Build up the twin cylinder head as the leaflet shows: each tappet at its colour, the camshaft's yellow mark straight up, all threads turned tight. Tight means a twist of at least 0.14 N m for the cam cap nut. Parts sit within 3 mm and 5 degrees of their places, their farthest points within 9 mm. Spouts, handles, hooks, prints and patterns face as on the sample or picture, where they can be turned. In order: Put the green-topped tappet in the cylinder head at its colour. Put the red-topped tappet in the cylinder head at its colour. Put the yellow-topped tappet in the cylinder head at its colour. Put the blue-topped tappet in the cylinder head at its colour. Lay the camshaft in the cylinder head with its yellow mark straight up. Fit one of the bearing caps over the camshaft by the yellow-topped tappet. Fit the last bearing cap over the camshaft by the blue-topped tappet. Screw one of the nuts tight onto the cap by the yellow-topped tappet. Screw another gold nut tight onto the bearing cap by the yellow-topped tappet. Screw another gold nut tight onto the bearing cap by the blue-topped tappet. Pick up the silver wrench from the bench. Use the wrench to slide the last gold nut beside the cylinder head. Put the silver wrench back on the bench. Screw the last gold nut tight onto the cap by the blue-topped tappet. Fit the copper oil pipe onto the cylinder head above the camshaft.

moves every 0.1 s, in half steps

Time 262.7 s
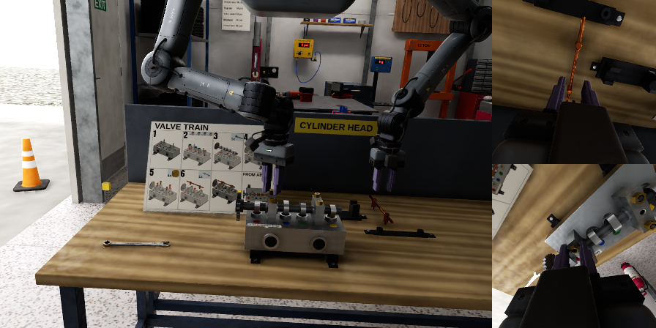C517 R521589482500600499583499445022e447515502 L614602531500600500400500500032e665473541

R502500500502394502500
R502500500500396500500
R498500500500396500500
R500500500500396500500
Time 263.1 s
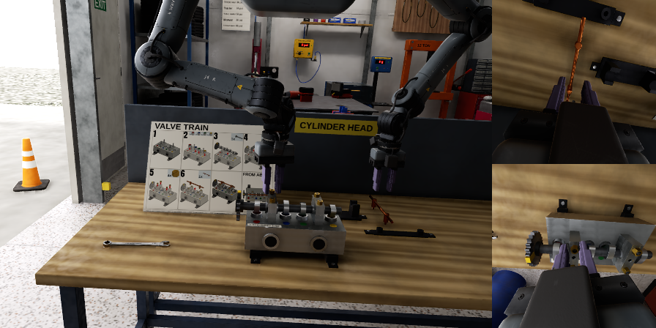C517 R521589482500600499595500532022e446510488 L614602531500600500400500500032e665473541

R502500500500394500500
R500500500500394500500
R500500500502394500500
R500500500502394500500e510476458
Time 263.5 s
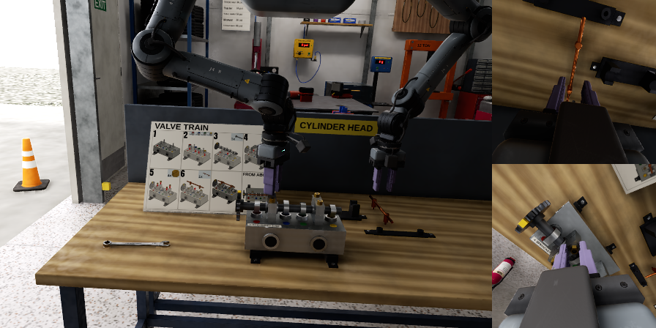C517 R521589482500600500541500591022e447504475 L614602531500600500400500500032e665473541

R502498500500394500500
R502498502500396500500
R500500500500396500500
R500500500500394500500
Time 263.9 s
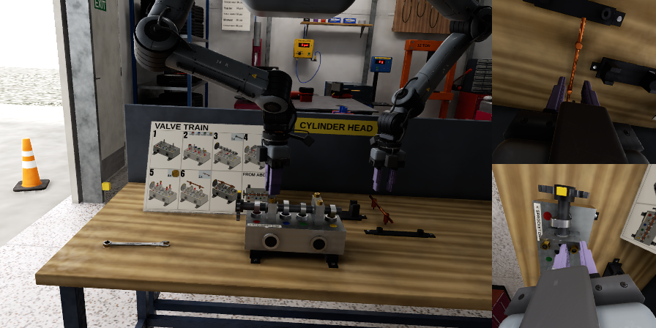C517 R521589482500600499463501593022e451498466 L614602531500600500400500500032e665473541

R500500500500394500500
R500500500500418500500
R500500500500462500500
hold
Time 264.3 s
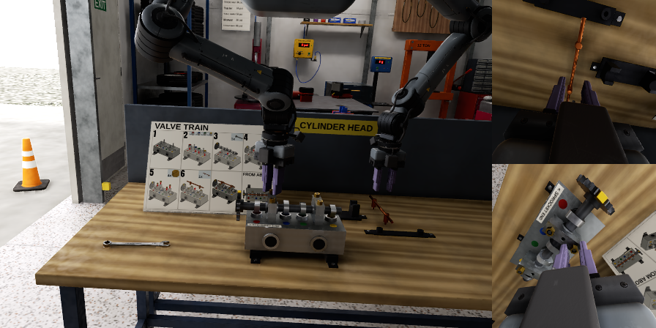C517 R521589482500600499424501565022e454493459 L614602531500600500400500500032e665473541

hold
R500500500500500500478
hold
hold
hold
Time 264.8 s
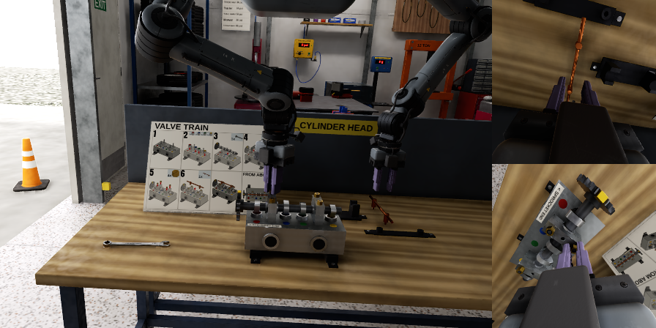C517 R521589482500600499424501565012e454493459 L614602531500600500400500500032e665473541

hold
hold
R500500500500524500500
R500500500500566500500e483524529
R500500500502592500500
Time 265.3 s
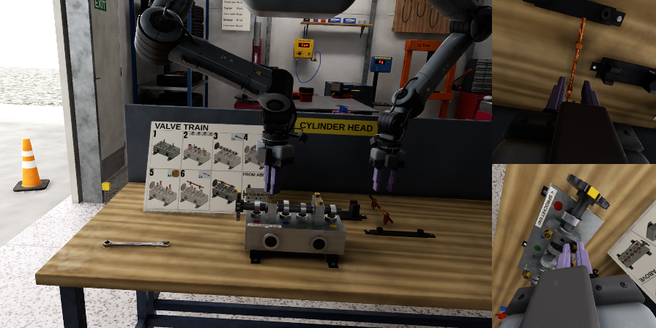C517 R521589482500600499442501581012e453495462 L614602531500600500400500500032e665473541

R500500500502600500500
R500500500500602500500
R500500500500602500500
R500500500500602500500
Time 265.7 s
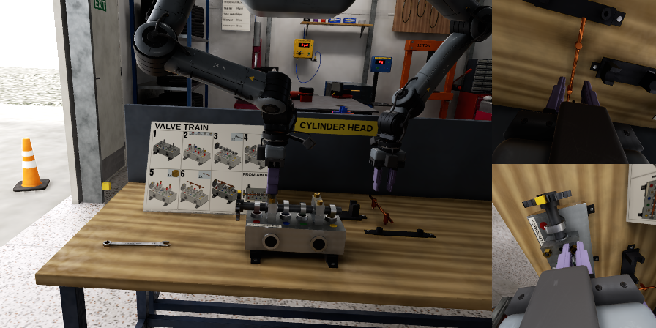C517 R521589482500600500506500600012e449502471 L614602531500600500400500500032e665473541

R500500500500602500500e486530551
R500500500500602498500
R500500500500602500500
R500500502500602500500
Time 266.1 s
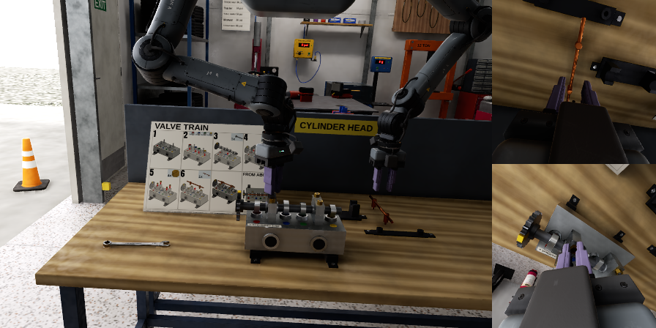C517 R521589482500600500575500567012e447508482 L614602531500600500400500500032e665473541

R500500502500602500500
R500500502500602500500
R500500502500602500500
R500500502500602500500e505522564
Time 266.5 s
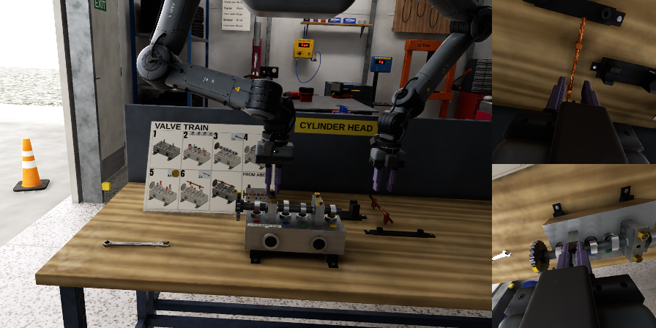C517 R521589482500600500599500485012e447513493 L614602531500600500400500500032e665473541

R500500502500602498500
R500500502500602498500
R500500502502602500500
R500500500502602500500
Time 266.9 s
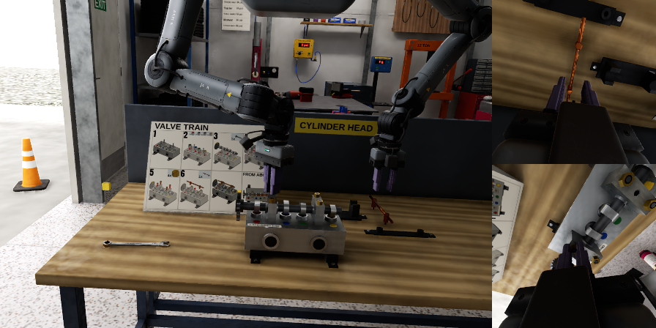C517 R521589482500600500559500419012e448517508 L614602531500600500400500500032e665473541

R502500500500602500500
R502500500500602500500
R500500500500602500500
R500500500500602498500
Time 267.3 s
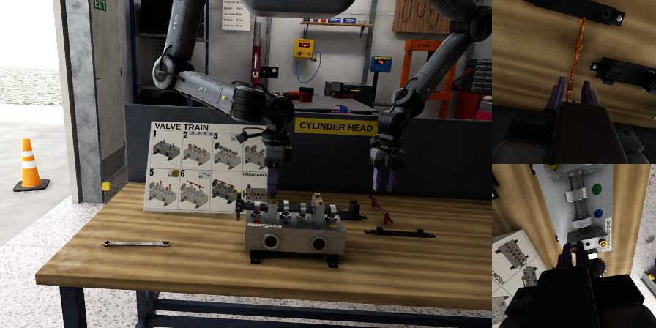C517 R521589482500600499484499401012e449518522 L614602531500600500400500500032e665473541

R500500500500602498500
R500500500502602500500
R500500500502602500500
R500500500500602500500
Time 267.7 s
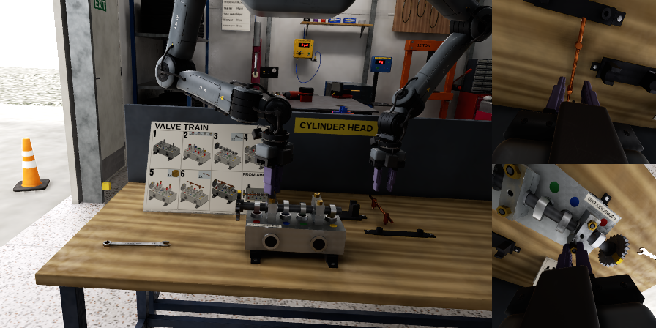C517 R521589482500600500425500434012e449517529 L614602531500600500400500500032e665473541

R500500500500602500500
R500500500500602500500
R500500500500602500500
R500500500500602498500
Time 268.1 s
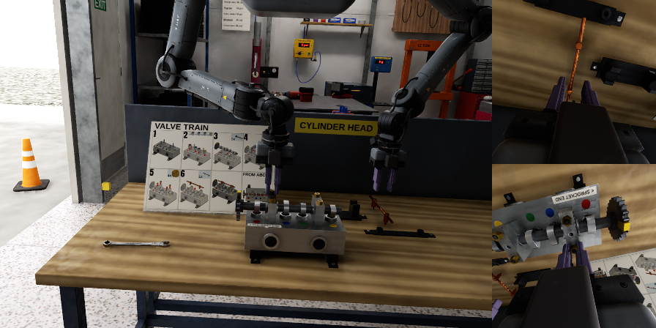C517 R521590482500600500401500516012e449516533 L614602531500600500400500500032e665473541

R500500500500602500500
R500500500500578500500
R498500500500538500500
hold
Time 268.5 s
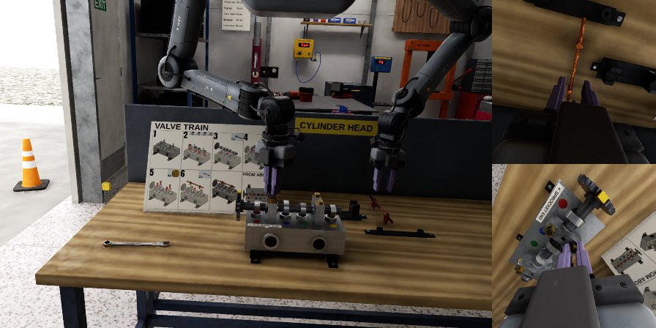C517 R521590482500600500424500565012e450516535 L614602531500600500400500500032e665473541

hold
R498500500500498500510
hold
hold
hold
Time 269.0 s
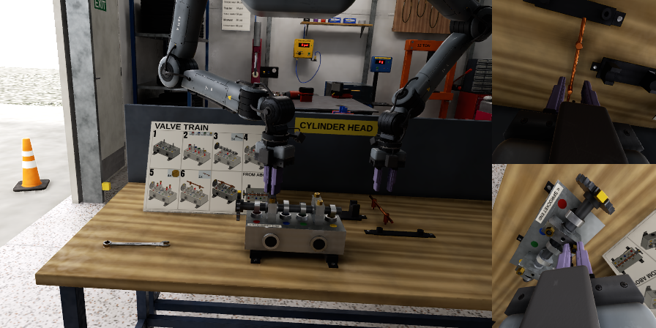C517 R521590482500600500425500566013e450516535 L614602531500600500400500500032e665473541

hold
hold
R504498498500492500500
R504498498500456500500
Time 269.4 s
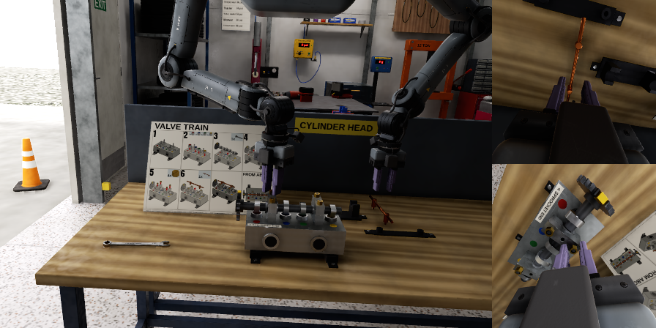C517 R521589482500600500420500560022e450516535 L614602531500600500400500500032e665473541

R502500498500416500500
R500500500500400500500
R500500500500398500500
R500500500500398500500
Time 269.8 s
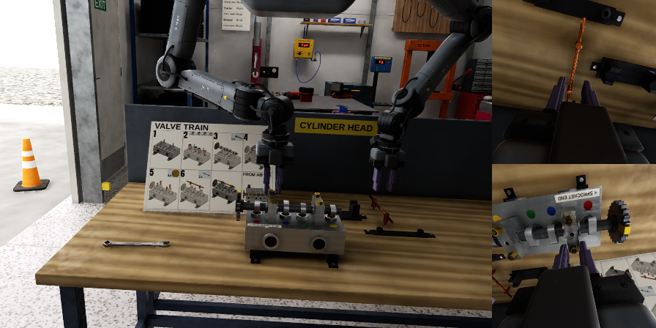C517 R521590482500600500401500489022e449516533 L614602531500600500400500500032e665473541

R500500500500400500500e501504480
R500500500500400500500
R500500498500398500500
R500500500502398500500
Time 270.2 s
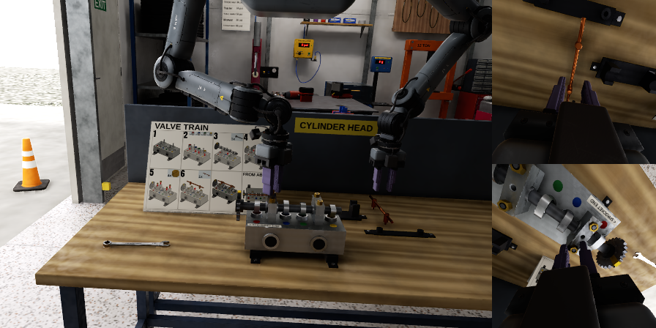C517 R521590482500600499438499422022e448517528 L614602531500600500400500500032e665473541

R502500500502400500500
R502500500500400500500e504504460
R500500500500398500500
R498500500500398502500
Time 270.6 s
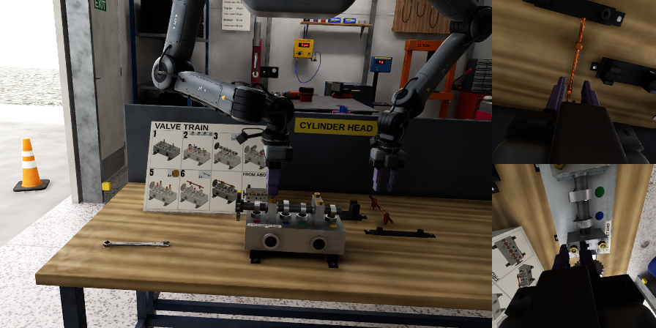C517 R521589482500600499511499401022e449518519 L614602531500600500400500500032e665473541

R500502502500400502500
R500502500500400500500
R500500498502398500500
R500500500502400500500
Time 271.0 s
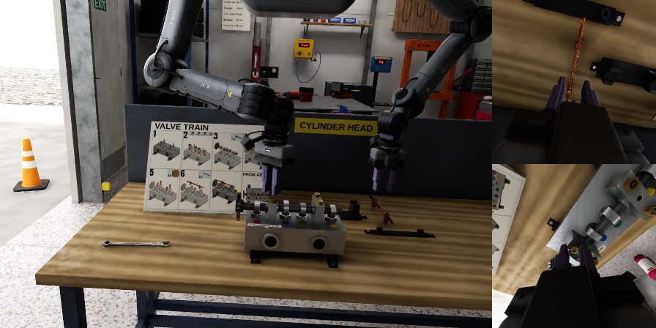C517 R521589482500600500578500438022e448516505 L614602531500600500400500500032e665473541

R502500502500400500500
R498500500500398502500
R500500500500398502500
R502500500500400500500
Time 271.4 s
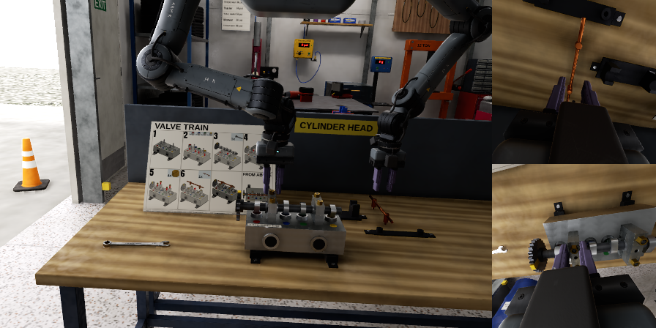C517 R521589482500600499599500511022e447512490 L614602531500600500400500500032e665473541

R500500500502400500500
R498500500502398500500
R502500500500398500500
R502500500500398500500
